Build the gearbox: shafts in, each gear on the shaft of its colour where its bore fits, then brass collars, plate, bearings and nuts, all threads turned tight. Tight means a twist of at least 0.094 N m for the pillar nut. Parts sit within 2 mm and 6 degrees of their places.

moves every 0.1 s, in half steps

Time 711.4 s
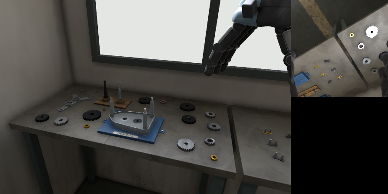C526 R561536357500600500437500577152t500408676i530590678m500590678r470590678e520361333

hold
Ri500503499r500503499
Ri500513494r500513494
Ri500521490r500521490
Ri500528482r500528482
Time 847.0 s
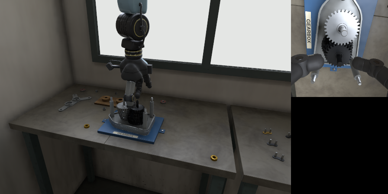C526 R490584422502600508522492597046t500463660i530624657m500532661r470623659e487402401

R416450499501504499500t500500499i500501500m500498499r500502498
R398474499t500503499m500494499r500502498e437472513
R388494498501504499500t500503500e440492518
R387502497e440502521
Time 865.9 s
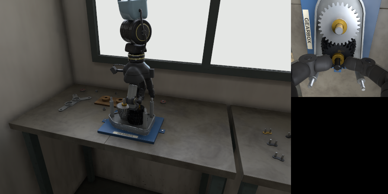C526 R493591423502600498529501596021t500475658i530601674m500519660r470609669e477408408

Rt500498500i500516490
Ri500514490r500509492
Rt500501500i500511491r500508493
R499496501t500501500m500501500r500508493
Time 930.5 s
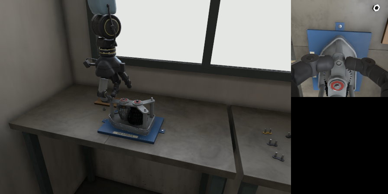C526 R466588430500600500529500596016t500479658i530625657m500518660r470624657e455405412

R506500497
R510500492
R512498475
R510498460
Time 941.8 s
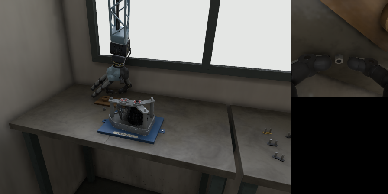C526 R460614503485596524405493468024t500475658i530625657m500523660r470625657e477457414

Rt500504500m500498500
Rt500507500m500495500
hold
Rm500495500
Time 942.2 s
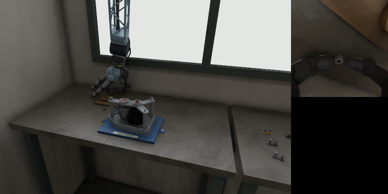C526 R460613503485596524405493468015t500481658i530625657m500519660r470625657e477457414

Rt500503500m500495500
Rt500503500m500495500
Rt500503499m500495500
Rt500504499m500495500
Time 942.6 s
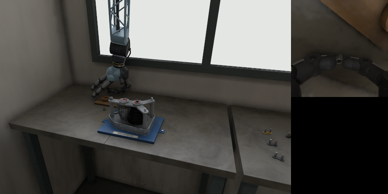C526 R460613503485596524405493468007t500483658i530625657m500514660r470625657e477457414

Rt500500499m500499499
Rt500501499i500499501m500497498r500498502
Rt500502498i500495504m500496497r500494505
Ri500493506r500493506
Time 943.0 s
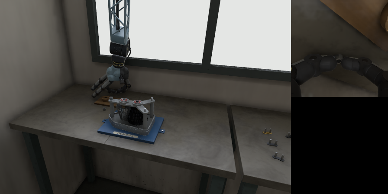C526 R460613503485596524405493468006t500484658i530622660m500513660r470622659e477457414

Rt500503499i500492507m500495498r500492506
Ri500492506r500492506
Ri500492506m500494498r500492506
Ri500493505m500494497r500492505
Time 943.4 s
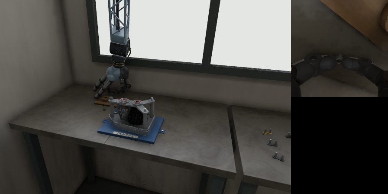C526 R460613503485596524405493468006t500484658i530611668m500513660r470614665e477457414

R501494499i500498502r500492505
R501480499r500492505
R505460494500504500500t500504498i500499500r500492505
R509442484500514500500i500499500m500495498r500492504
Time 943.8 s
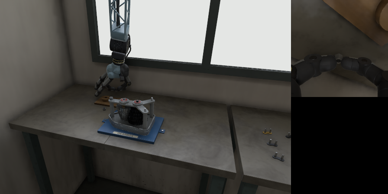C526 R460608503485596524405493470006t500483658i530608670m500512660r470603672e478453414

R516424474500524500500t500502499m500497499r500495503
R520408467500530500500i500499500r500502499
R522398461500532500500m500496498r500506497
R526398456499534499500t500503499i500499500
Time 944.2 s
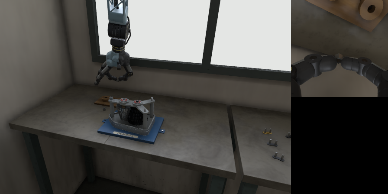C526 R464590496490596528401493491006t500484658i530606670m500512660r470604672e476430413

R536416443497536500500t500503498i500498501m500495497r500502499
R548446427497536500500i500496502r500498501
R557476411497534500500t500504498i500494503m500494497r500494503
R559492405499534499500i500493504r500493504
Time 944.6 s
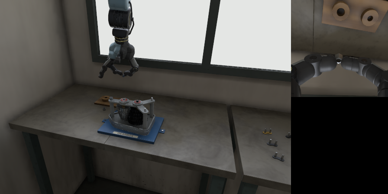C526 R474580481497596529402492516005t500484658i530602673m500512660r470602673e474411410

R559500405500534500500i500493503r500493503
R559502405500534500500i500495503r500495502
R561500404499534499500
R562500402499534499500
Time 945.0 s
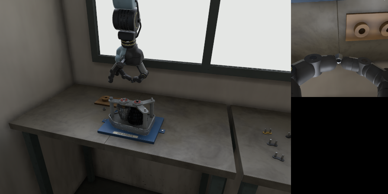C526 R487580461504596529408492539005t500484658i530596676m500512660r470595676e477404406

R558500404499534499500e530480479
R561500407499534499500e537484477
R561500407499534501500e537486477
R560500405499534501500i500499500r500499501e537488477
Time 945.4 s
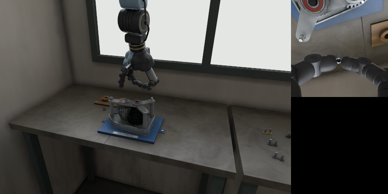C526 R498580444510596527419492558005t500484658i530596676m500512660r470595676e485400401

R551500417500530500500e536490479
R542500436499524499500e529494483
R525500461499514499500e517496491
R511500483t500503498m500495497e503498497
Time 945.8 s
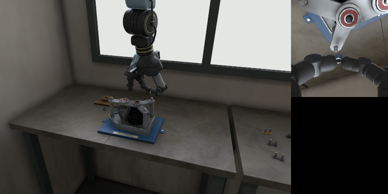C526 R507580430515596525430492571005t500484658i530595676m500512660r470595676e492399397

Ri500505498m500497498r500505498
Rt500502499i500509496r500509495
Ri500511494r500511494
Ri500509495r500510494
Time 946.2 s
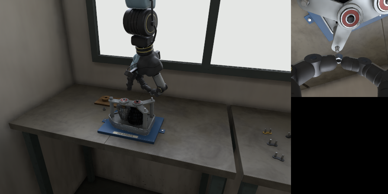C526 R507580430515596524430493571006t500484658i530602673m500512660r470602673e491399398

R501508499i500507496r500507496
R503514497
R503516497500502500500
R503512500i500502499m500497499r500502499
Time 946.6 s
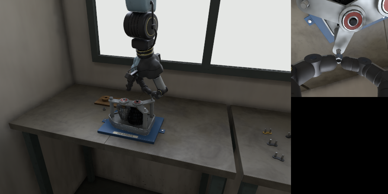C526 R507582430515596524430493571006t500484658i530609669m500512660r470608669e492401398

R500510500
R500512500
R500512500
R501512499
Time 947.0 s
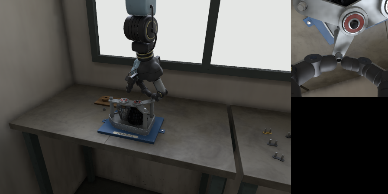C526 R507585430515596524430493571006t500484658i530611668m500513660r470610668e492403399

hold
hold
R500504500500512500500t500502499m500495498r500499500
R500504500500524500500m500496498r500499501
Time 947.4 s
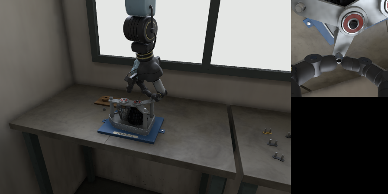C526 R507585430516596524434493575006t500484658i530611668m500513660r470609668e492404400

R499504499500522500500t500501500m500498500
Rt500499500m500501500r500501500
hold
Rt500498500
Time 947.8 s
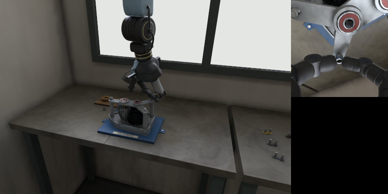C526 R507585430518596522440493579007t500483658i530611668m500514660r470610668e489404401

Rt500498500m500502500
R501500499t500496500m500504500
Rt500496500m500505500
Rt500497500
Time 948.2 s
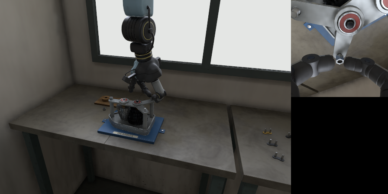C526 R508585430518596522440493579015t500480658i530611668m500518660r470610668e489404401

Rt500499500i500506495r500506495
R500500500499500501500i500510492r500510492
R501504501492508506500i500511491r500511491
R503508503485518513500i500509493m500499500r500509493
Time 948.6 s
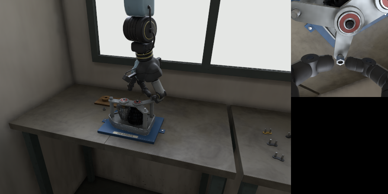C526 R508586430516597518442494582017t500479658i530620661m500519660r470619661e488404401

R502510507481522518500r500506495
R503508506480524519500i500503497
R507506504481522521500
R510502501484520521500i500501499r500501499
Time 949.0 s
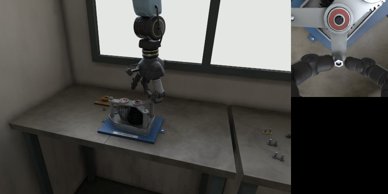C526 R508588431504600504457498590016t500479658i530623658m500518660r470624657e486406404

R523500486488514513500
R531498475495506506500
R531500475
R525500488
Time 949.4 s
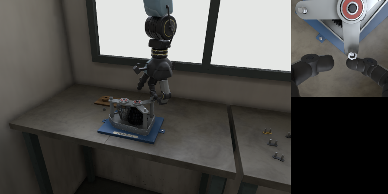C526 R514588427500600500461500592018t500479658i530625657m500520661r470624657e491408402

R499500534
R474498573
R466500564
R475500518
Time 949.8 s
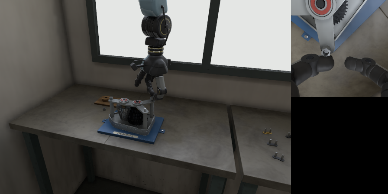C526 R510588437500600499461500592016t500479658i530624657m500518660r470624657e485410405

R483500471
R474500452
R459500471
R455500508
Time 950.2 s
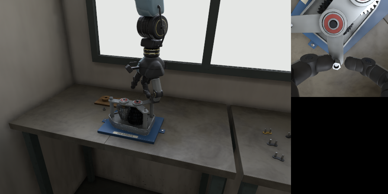C526 R505587431500600500461500592018t500477659i530624657m500518660r470624657e485408404

R463500523e460500517
R476500511t500503498
R503498467t500504498
R526498427t500502499
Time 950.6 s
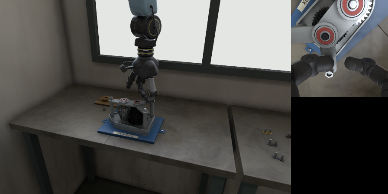C526 R501588432500600500461500592016t500479658i530624657m500518660r470624657e481407406

R533498438
R525500479
R518502528t500500501
R523502546
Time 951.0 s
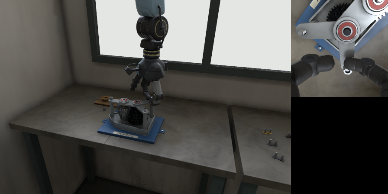C526 R506588425500600500460500592014t500480658i530624657m500517659r470624657e488406402

R538498527m500502501
R543498491
R536500476m500499500
R524500489
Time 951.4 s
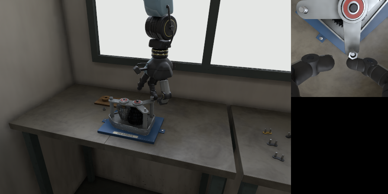C526 R514588427500600500461500592018t500480658i530624657m500521661r470624657e491407402

R497500536m500496499
R475500575m500498499
R467500562m500499499
R475500518
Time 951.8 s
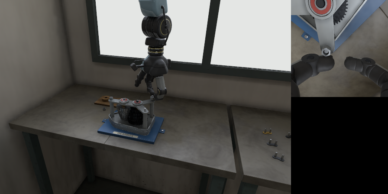C526 R510588437500600499461500592015t500480658i530624657m500518660r470624657e485410405

R482498470
R474498452t500500499m500501500
R459500471
R455500508e467496513
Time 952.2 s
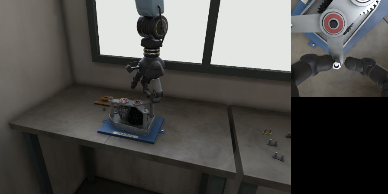C526 R505587431500600500461500592018t500477659i530624657m500518660r470624657e485408404

R463500523e460500517
R475500512
R503498467t500503498
R527498427t500502499
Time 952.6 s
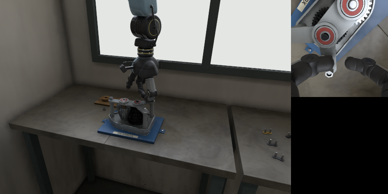C526 R502588429500600500461500592016t500479657i530624657m500519660r470624657e481407406

R533498438t500501500
R525500479
R518500528t500500501
R525500547
